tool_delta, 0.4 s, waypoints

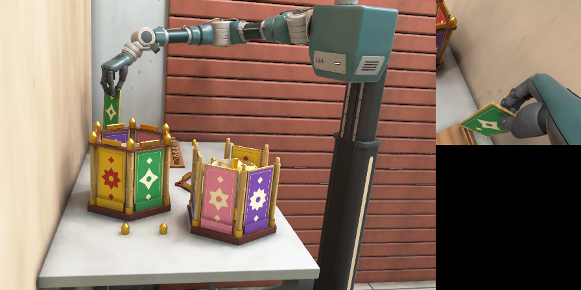R -338 267 1472, -9 99 -8, -69 -12 -71, 0, tips 15 39 125, 25 52 126, 6 54 125, -10 42 56, -22 42 51. Base. Camera 514, 2 28 96, 100 -7 0

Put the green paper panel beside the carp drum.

R642474478496507447500t502515495i497491497m499494497r499500501l500500500 B500500500
